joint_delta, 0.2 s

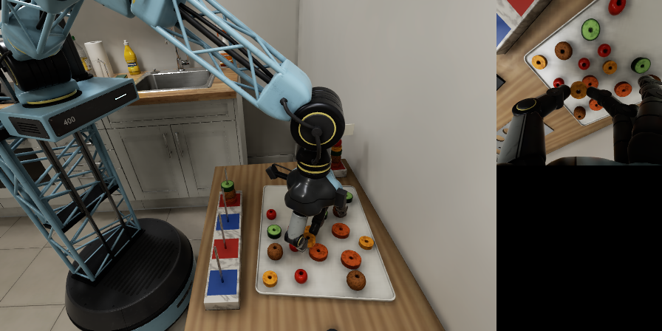R joints 21 61 23 72 -26 51 -63, 880 -115 91, 1 0 -100, 34 94 0, 28, tips 0 -28 175, 30 109 169, 0 23 178, -30 108 170. Torso joints 580. Camera 922 -511 546, -33 76 -56, 93 35 -7

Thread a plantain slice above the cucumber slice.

R496431485607524462592485t500507498i500492505m500491497r500492505
